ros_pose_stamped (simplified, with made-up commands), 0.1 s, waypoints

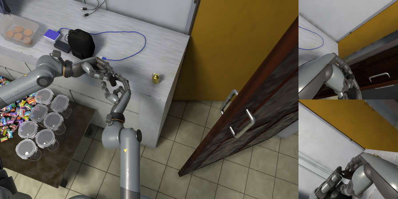R 509 399 1021, -16 99 4, 98 16 -8, 39, tips 17 19 123, 26 74 124, 6 74 124, -13 40 67. L 506 410 1051, 54 -84 -4, -79 -52 32, 2, tips 16 -34 123, 25 -60 124, 6 -45 63, -14 -43 56. Camera 393 -96 1904, 22 37 -90, 90 -43 4
right_pose: {position: {x: 0.5091, y: 0.3990, z: 1.0206}, orientation: {x: -0.471, y: -0.510, z: -0.443, w: 0.568}}
right_gripper: {position: 0.0385}
right_thumb: {thumb_x: 0.0168, thumb_y: 0.0190, thumb_z: 0.1232}
right_index: {index_x: 0.0260, index_y: 0.0743, index_z: 0.1242}
right_middle: {middle_x: 0.0056, middle_y: 0.0737, middle_z: 0.1243}
right_ring: {ring_x: -0.0131, ring_y: 0.0404, ring_z: 0.0669}
left_pose: {position: {x: 0.5059, y: 0.4098, z: 1.0506}, orientation: {x: 0.680, y: -0.238, z: 0.547, w: 0.426}}
left_gripper: {position: 0.0020}
left_thumb: {thumb_x: 0.0159, thumb_y: -0.0341, thumb_z: 0.1230}
left_index: {index_x: 0.0247, index_y: -0.0604, index_z: 0.1243}
left_middle: {middle_x: 0.0056, middle_y: -0.0448, middle_z: 0.0628}
left_ring: {ring_x: -0.0136, ring_y: -0.0428, ring_z: 0.0563}

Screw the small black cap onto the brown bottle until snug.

right_pose: {position: {x: 0.5092, y: 0.3979, z: 1.0204}, orientation: {x: -0.471, y: -0.511, z: -0.443, w: 0.567}}
right_gripper: {position: 0.0383}
right_thumb: {thumb_x: 0.0163, thumb_y: 0.0189, thumb_z: 0.1231}
right_index: {index_x: 0.0260, index_y: 0.0736, index_z: 0.1243}
right_middle: {middle_x: 0.0056, middle_y: 0.0735, middle_z: 0.1243}
right_ring: {ring_x: -0.0135, ring_y: 0.0404, ring_z: 0.0670}
left_pose: {position: {x: 0.5052, y: 0.4101, z: 1.0508}, orientation: {x: 0.706, y: -0.256, z: 0.522, w: 0.404}}
left_gripper: {position: 0.0000}
left_thumb: {thumb_x: 0.0210, thumb_y: -0.0508, thumb_z: 0.1171}
left_index: {index_x: 0.0227, index_y: -0.0433, index_z: 0.1173}
left_middle: {middle_x: 0.0056, middle_y: -0.0448, middle_z: 0.0627}
left_ring: {ring_x: -0.0135, ring_y: -0.0428, ring_z: 0.0562}
